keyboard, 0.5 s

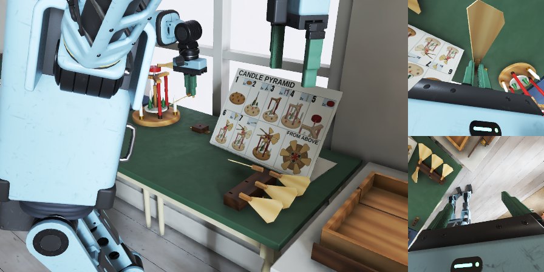R 145 157 621, 0 100 0, 25 0 -97, 110. L -45 404 1286, 3 100 4, -85 0 53, 9. Base. Camera 613, 0 41 91, 100 0 0

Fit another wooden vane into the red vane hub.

L> a61 r53 w114 q37 x9
